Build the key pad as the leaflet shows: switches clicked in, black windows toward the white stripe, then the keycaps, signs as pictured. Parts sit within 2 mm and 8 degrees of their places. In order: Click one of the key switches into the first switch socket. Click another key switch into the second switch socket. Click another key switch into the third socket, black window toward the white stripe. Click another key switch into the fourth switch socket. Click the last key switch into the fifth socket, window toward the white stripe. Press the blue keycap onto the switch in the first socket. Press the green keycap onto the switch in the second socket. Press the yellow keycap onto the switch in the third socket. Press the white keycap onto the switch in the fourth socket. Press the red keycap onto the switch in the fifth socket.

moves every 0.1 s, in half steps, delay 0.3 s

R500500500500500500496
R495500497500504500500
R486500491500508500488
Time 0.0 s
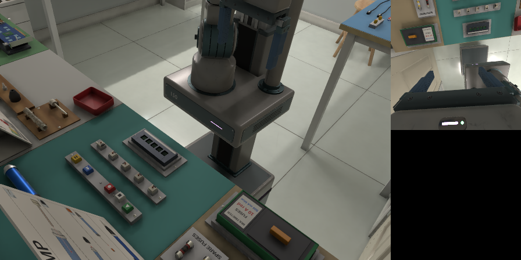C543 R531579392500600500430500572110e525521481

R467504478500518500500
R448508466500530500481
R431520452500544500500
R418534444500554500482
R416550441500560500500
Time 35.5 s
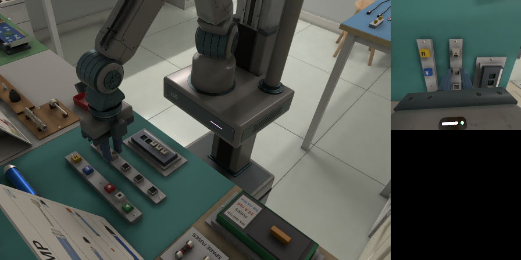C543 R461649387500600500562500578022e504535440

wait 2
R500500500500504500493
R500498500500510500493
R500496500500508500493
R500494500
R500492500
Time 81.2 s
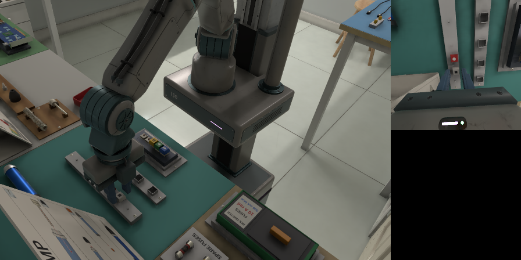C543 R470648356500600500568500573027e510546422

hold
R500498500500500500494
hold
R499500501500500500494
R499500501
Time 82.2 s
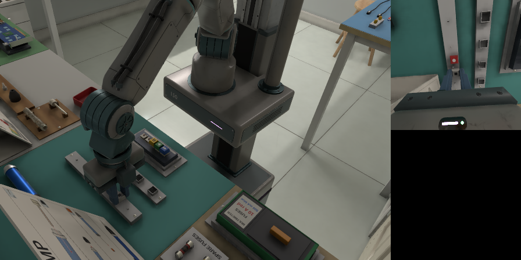C543 R470650356500600500568500573017e510547422

R500496500
R500492500
R500490500
R500486500
R501482504
R505474517
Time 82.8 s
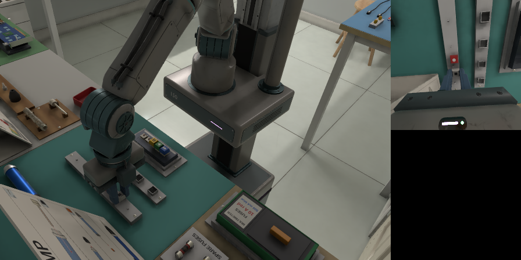C543 R470649356500600500568500573017e510546422

R509468537
R519466569
R525472595
R530480609
R530486612
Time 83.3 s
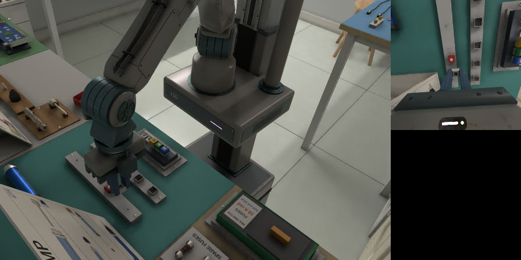C543 R471644359500600500568500573017e511543426

R530494612
R529500608
R523506584
R515510556
R507512526
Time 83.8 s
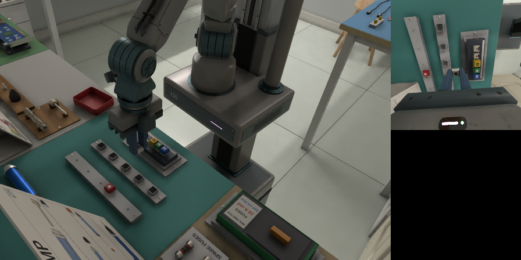C543 R478639385500600500568501573017e516529447

R501512510
R499508501
R500506500
hold
hold
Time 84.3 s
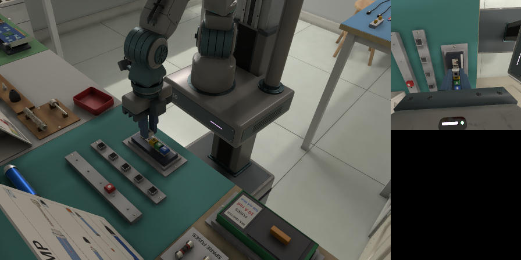C543 R481641398500600500568500573017e518526456

hold
R500502500
R500504500
R500510500
R500512500
R500514500
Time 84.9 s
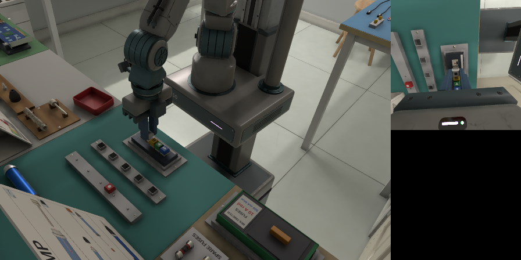C543 R481642398500600500568500573017e518526456

R500512500499500499500
R500512500
R500514500
R500518500
R500522500
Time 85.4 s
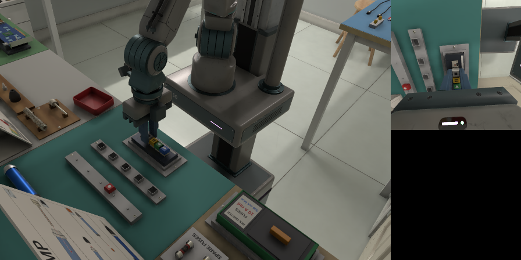C543 R481645398500600500568500573017e517527454

hold
hold
R500512500
R500504500
R500498500
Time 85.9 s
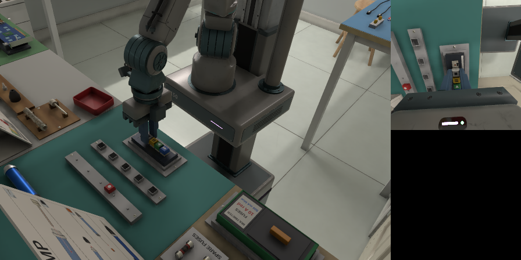C543 R481645398500600499568501573017e517527453

R500494500
hold
R500494500
hold
hold
